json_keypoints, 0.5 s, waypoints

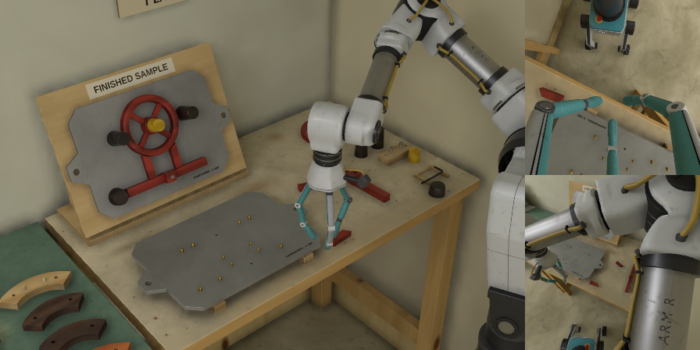R 414 72 133, 0 0 -100, 39 92 0, 38, tips 0 -25 200, 22 13 200, -22 13 200. Base. Camera -137 1221 1141, 44 -71 -55, -86 -51 -2
{"arm": {"points": [414.4, 72.2, 253.2, 403.0, 45.9, 133.2, 425.2, 99.0, 133.3], "thumb": [0.0, -24.9, 199.6], "index": [22.0, 12.6, 199.6], "middle": [-22.0, 12.6, 199.6]}, "base": [0.0, 0.0, 0.000]}

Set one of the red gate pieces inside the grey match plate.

{"arm": {"points": [445.4, -86.6, 173.6, 425.3, -107.6, 53.6, 467.1, -66.7, 53.7], "thumb": [0.0, -25.5, 199.8], "index": [22.5, 12.6, 199.8], "middle": [-22.5, 12.6, 199.8]}}
